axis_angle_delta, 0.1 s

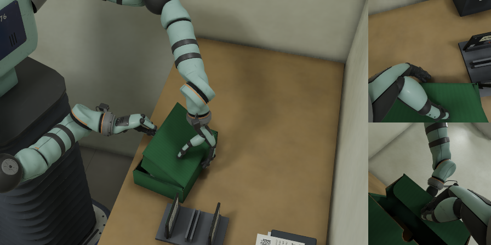R 431 161 105, 64 37 -67, 63 23 74, 0, tips 13 35 105, 18 43 106, 4 40 104. L 556 159 76, -22 -61 -76, -63 -50 59, 71, tips 13 3 104, 18 -81 105, 3 -81 105. Base. Camera 1003 -580 1211, -36 56 -75, 84 54 0

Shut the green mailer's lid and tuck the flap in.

right position: 0.2 -0.1 -0.9; rotation: 0.04 1.00 -0.07 0.4; thumb: 0.0 0.4 -0.2; index: 0.0 -0.3 -0.1; middle: 0.0 0.4 0.1
left position: -0.2 0.0 -0.4; rotation: 0.69 -0.70 -0.19 2.6; gripper: 6.7; thumb: -0.4 -0.3 0.0; index: 0.0 0.0 0.0; middle: -0.1 0.1 -0.1
base: 0.0 0.0 0.0
